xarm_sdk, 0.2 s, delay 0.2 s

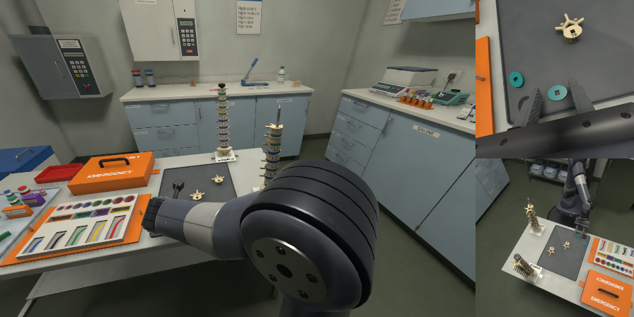R 474 236 51, 64 -1 -77, -2 -100 0, 43. Base. Head -12 32. Camera 28 135 540, 83 -18 -53, -21 -98 0
arm.set_servo_cartesian([473.8, 235.6, 50.5, 179.8, -39.9, -1.0])
arm.set_gripper_position(334)
base.move(0.0, 0.0, 0.0)
head.move(-12.4, 32.0)

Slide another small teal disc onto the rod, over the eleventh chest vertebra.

arm.set_servo_cartesian([479.0, 236.0, 26.8, 179.8, -39.8, -1.0])
